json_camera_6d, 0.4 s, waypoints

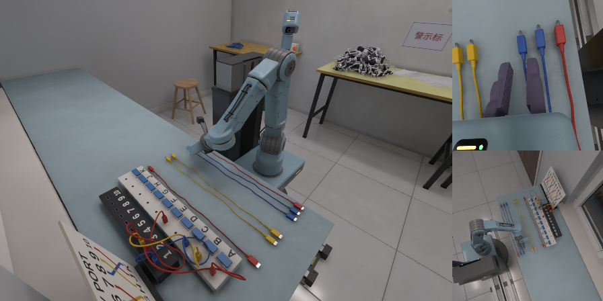R -126 -20 875, -58 15 80, 69 -43 58, 19. Base. Camera 555, 2 -80 -60
{"arm": {"position": [-0.126, -0.020, 0.875], "rotation": [-0.436, -0.888, -0.147, 0.688, -0.434, 0.582], "gripper": 0.019}, "base": [0.000, 0.000, 0.000]}

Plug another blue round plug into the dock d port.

{"arm": {"position": [-0.129, -0.020, 0.879], "rotation": [-0.435, -0.889, -0.145, 0.689, -0.432, 0.582], "gripper": 0.019}, "base": [0.000, 0.000, 0.000]}
